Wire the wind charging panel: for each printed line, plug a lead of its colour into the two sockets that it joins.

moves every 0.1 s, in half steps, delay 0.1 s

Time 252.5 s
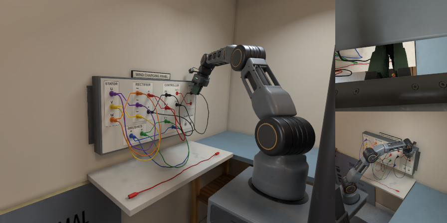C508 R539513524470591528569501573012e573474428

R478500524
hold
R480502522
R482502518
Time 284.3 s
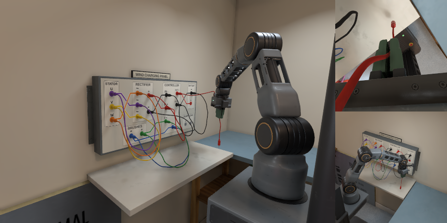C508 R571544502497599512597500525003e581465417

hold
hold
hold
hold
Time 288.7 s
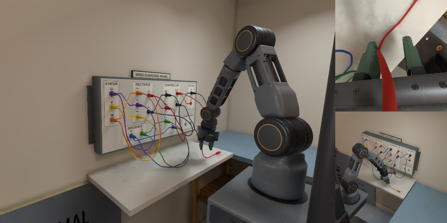C508 R548578471500595530600501499036e571463409

R544482481492520499500
R560476477490528501500
R563478483492532501500
R553490506498534500495
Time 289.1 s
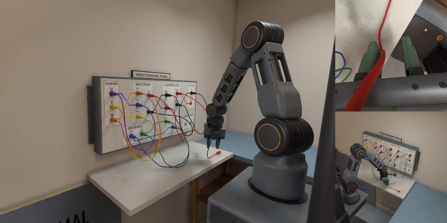C508 R558574467503597524599501484033e574461405

R543504530504536498493
R537510542508538495500
R533512547510536495500
R529512547510536495500
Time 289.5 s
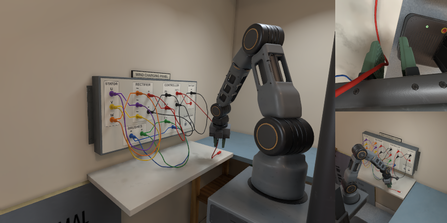C508 R567575474512596525591500458026e576461408

R521516550510536495495
R508522555511536493500
R494528559513534491497
R486528554511530491500
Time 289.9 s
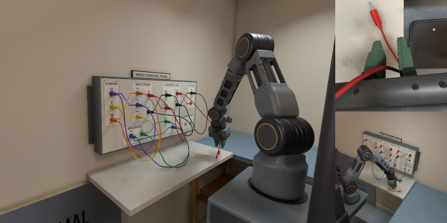C508 R570579485523593527577500436019e574466417

R485524544509524491500
R491514525506514495500
R497504508
hold
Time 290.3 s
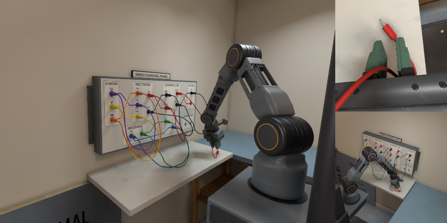C508 R567583493532591528566500425018e569473427

R502498500500500500503
R500500500
R500500498500500500504
R497496492498492502500
R495488487495484507508
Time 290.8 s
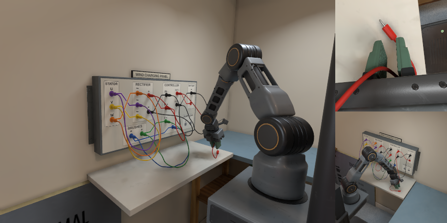C508 R568583492532591528566500425018e569473426

R492482479491476509500
R491480475489470509505
R489478473487468509500
R491478471487468509504
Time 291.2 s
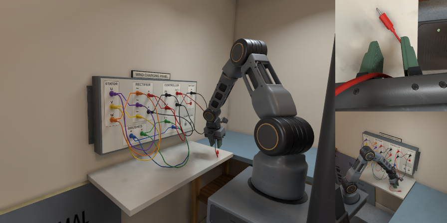C508 R566580488522594527578500437031e572469421

R491478471485468510500
R491478471485468508504
R491478471485468506500
R495474468485468506500
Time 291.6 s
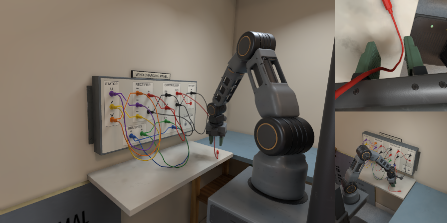C508 R564575482510597521590500457039e575465415

R501464468483468506500
R508454463482470504504
R512446461482472504500
R516442460482474502500
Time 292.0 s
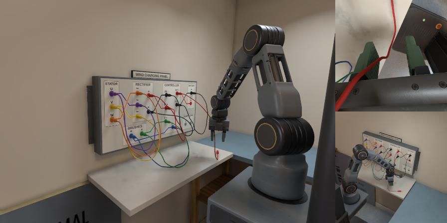C508 R564567475502599511598500479043e578461408

R516448466482478502500
R515456470486482501500
R508474483492488499500
R503492494496496498500
